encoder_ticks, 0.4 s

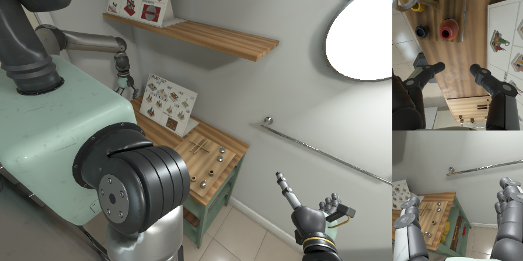R joints -30 25 67 125 -69 13 155, 408 -462 393, 91 35 -21, 30 -92 -25, 126, tips 0 -75 145, 23 74 147, 0 74 147, -23 74 147. L joints 99 68 -117 80 -75 8 -91, 486 536 213, -5 -1 -100, 97 -22 -4, 41, tips 0 30 145, 23 -102 129, 0 -29 146, -23 -100 131. Torso joints 881. Base. Camera 4 -382 851, 58 45 -68, 64 -76 4
1711,2329,2814,3472,1267,2200,3811,126,0,-75,145,23,74,147,0,74,147,-23,74,147,3172,2820,721,2957,1197,2136,1016,41,0,30,145,23,-102,129,0,-29,146,-23,-100,131,881,0,0,2048

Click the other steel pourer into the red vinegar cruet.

1711,2329,2813,3472,1267,2200,3811,126,0,-75,145,23,74,147,0,74,147,-23,74,147,3130,2785,752,3163,1228,2066,1323,41,0,30,145,23,-102,129,0,-28,146,-23,-103,129,881,0,0,2048
